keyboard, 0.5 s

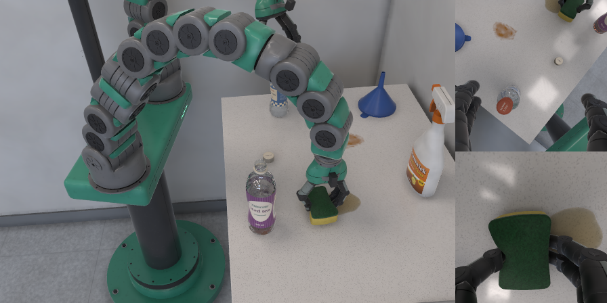R 180 840 737, 0 100 0, 98 0 22, 39, tips 0 -34 145, 12 22 146, -12 21 146. L 94 609 1088, 14 94 -30, -76 -9 -64, 126, tips 0 75 145, 12 -74 147, -12 -74 147. Camera 861, -4 66 75, 100 6 0

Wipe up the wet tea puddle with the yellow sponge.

R> d15 w3 x16 thumb 0 1 1 index 0 -2 1 middle 0 -2 1
